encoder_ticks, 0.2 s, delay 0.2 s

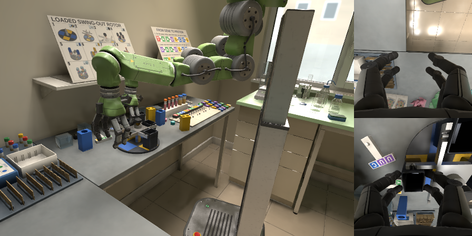R joints -36 50 6 24 32 -86 -106, 570 189 92, 5 17 -98, -97 25 0, 48, tips 19 -33 146, 18 31 146, -18 33 146, -18 -33 146. L joints 46 -6 80 27 44 -125 -15, 406 530 185, 0 0 -100, -97 24 0, 63, tips 18 39 147, 18 -39 147, -18 -39 146, -18 39 147. Torso joints 810. Base. Camera -13 1083 527, 31 -88 -35, -93 -35 7
1642,2620,2120,2323,2411,1066,841,48,19,-33,146,18,31,146,-18,33,146,-18,-33,146,2566,1982,2957,2350,2544,627,1872,63,18,39,147,18,-39,147,-18,-39,146,-18,39,147,810,0,0,2048

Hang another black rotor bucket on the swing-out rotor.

1644,2606,2140,2330,2424,1046,848,52,19,-33,146,18,36,146,-18,33,146,-18,-33,146,2450,1843,3003,2455,2557,607,2000,63,18,39,147,18,-40,146,-18,-40,146,-18,40,146,814,0,0,2048
